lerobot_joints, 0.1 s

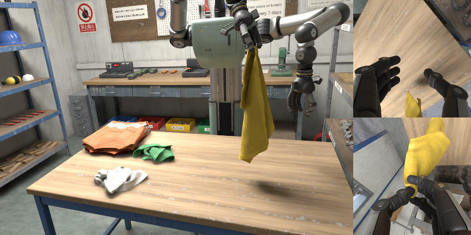R joints 133 -11 -112 69 -51 21 15, 622 219 1339, 48 34 -81, -87 26 -41, 1, tips 0 -4 142, 23 0 143, 0 15 149, -23 0 144. L joints 119 66 -126 108 -77 7 -13, 470 412 1054, 0 0 -100, 79 61 0, 45, tips 0 32 145, 23 -31 146, 0 -31 147, -23 -31 147. Torso joints 849. Base. Camera 1663 291 1449, -89 -33 -33, -32 94 -8
{"right_j1.pos": 133.2, "right_j2.pos": -11.1, "right_j3.pos": -111.6, "right_j4.pos": 69.4, "right_j5.pos": -50.6, "right_j6.pos": 21.1, "right_j7.pos": 15.0, "right_grip.pos": 1, "right_thumb_x.pos": 0.0, "right_thumb_y.pos": -3.6, "right_thumb_z.pos": 142.3, "right_index_x.pos": 23.0, "right_index_y.pos": 0.2, "right_index_z.pos": 143.5, "right_middle_x.pos": 0.0, "right_middle_y.pos": 14.9, "right_middle_z.pos": 148.7, "right_ring_x.pos": -23.0, "right_ring_y.pos": 0.1, "right_ring_z.pos": 143.8, "left_j1.pos": 118.5, "left_j2.pos": 66.3, "left_j3.pos": -126.5, "left_j4.pos": 108.2, "left_j5.pos": -76.9, "left_j6.pos": 7.0, "left_j7.pos": -13.3, "left_grip.pos": 36, "left_thumb_x.pos": 0.0, "left_thumb_y.pos": 32.0, "left_thumb_z.pos": 144.9, "left_index_x.pos": 23.0, "left_index_y.pos": -30.6, "left_index_z.pos": 146.4, "left_middle_x.pos": 0.0, "left_middle_y.pos": -31.0, "left_middle_z.pos": 146.6, "left_ring_x.pos": -23.0, "left_ring_y.pos": -31.0, "left_ring_z.pos": 146.6, "t1.pos": 849.3, "forward.pos": 0.0, "left.pos": 0.0, "turn_left.pos": 0.0}

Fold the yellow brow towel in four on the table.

{"right_j1.pos": 133.2, "right_j2.pos": -11.1, "right_j3.pos": -111.6, "right_j4.pos": 69.4, "right_j5.pos": -50.6, "right_j6.pos": 21.1, "right_j7.pos": 15.0, "right_grip.pos": 0, "right_thumb_x.pos": 0.0, "right_thumb_y.pos": 6.2, "right_thumb_z.pos": 137.1, "right_index_x.pos": 23.0, "right_index_y.pos": -0.3, "right_index_z.pos": 143.3, "right_middle_x.pos": 0.0, "right_middle_y.pos": -1.6, "right_middle_z.pos": 142.4, "right_ring_x.pos": -23.0, "right_ring_y.pos": -0.5, "right_ring_z.pos": 143.2, "left_j1.pos": 118.5, "left_j2.pos": 66.3, "left_j3.pos": -126.5, "left_j4.pos": 108.2, "left_j5.pos": -76.9, "left_j6.pos": 7.0, "left_j7.pos": -13.3, "left_grip.pos": 35, "left_thumb_x.pos": 0.0, "left_thumb_y.pos": 31.2, "left_thumb_z.pos": 144.9, "left_index_x.pos": 23.0, "left_index_y.pos": -31.0, "left_index_z.pos": 146.3, "left_middle_x.pos": 0.0, "left_middle_y.pos": -31.0, "left_middle_z.pos": 146.6, "left_ring_x.pos": -23.0, "left_ring_y.pos": -31.4, "left_ring_z.pos": 146.7, "t1.pos": 849.3, "forward.pos": 0.0, "left.pos": 0.1, "turn_left.pos": 0.0}
